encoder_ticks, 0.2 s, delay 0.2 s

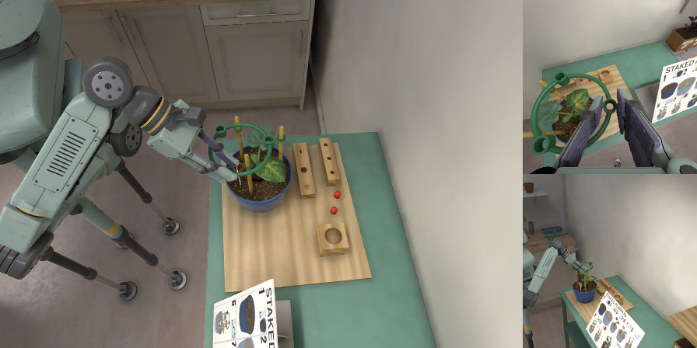R joints 117 104 -34 125 -76 96 49, 495 -272 350, 57 -35 -74, -52 -86 0, 22. Torso joints 589. Base. Camera 500 -605 881, 9 49 -87, 97 -25 -4
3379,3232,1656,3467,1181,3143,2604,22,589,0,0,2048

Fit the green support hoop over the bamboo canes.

3356,3261,1646,3478,1182,3130,2652,0,589,0,0,2048
